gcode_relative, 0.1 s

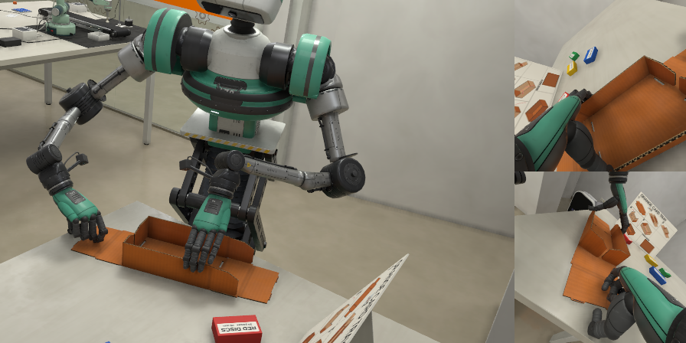R 466 -222 -2, 4 11 -99, 29 95 12, 22, tips 17 21 106, 17 72 108, 6 44 74, -10 40 66, -22 40 59. L 465 63 45, -2 0 -100, -100 3 2, 96, tips 15 37 106, 21 -129 107, 4 -131 108, -13 -131 105, -31 -125 84. Base. Camera 1561 338 772, -90 -14 -41, -21 97 14

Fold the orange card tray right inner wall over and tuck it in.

T1 G91 G1 X0.0 Y1.9 Z-0.1 A0.0 B0.0 C0.0 S22.0
